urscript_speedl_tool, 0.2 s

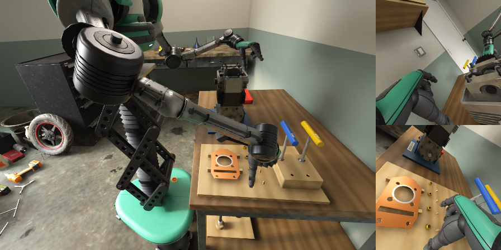R 190 423 411, 2 100 3, 48 -4 87, 68, tips 15 -9 124, 15 104 124, 7 44 74, -10 40 66, -22 39 59. L 300 200 882, 27 83 -50, -41 56 72, 68, tips 15 11 123, 15 -101 125, 6 -43 74, -10 -40 66, -21 -39 59. Base. Camera 1242, -3 51 86, 100 6 0

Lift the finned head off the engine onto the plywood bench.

speedl(in_tool([0.034, 0.084, -0.174, 0.00, 0.00, 0.00]), a=5) # right
rq_move(90) # right
set_thumb([0.000, 0.000, 0.000]) # right
set_index([0.000, -0.008, 0.003]) # right
set_middle([0.000, 0.000, 0.000]) # right
set_ring([0.000, 0.000, 0.000]) # right
set_little([0.000, 0.000, 0.000]) # right
speedl(in_tool([0.011, 0.036, -0.045, -0.39, -0.08, -0.80]), a=5) # left
rq_move(123) # left
set_thumb([0.000, -0.046, 0.002]) # left
set_index([0.000, 0.043, -0.001]) # left
set_middle([0.000, 0.000, 0.000]) # left
set_ring([0.000, 0.000, 0.000]) # left
set_little([0.000, 0.000, 0.000]) # left
set_base([0.000, 0.000, 0.00])
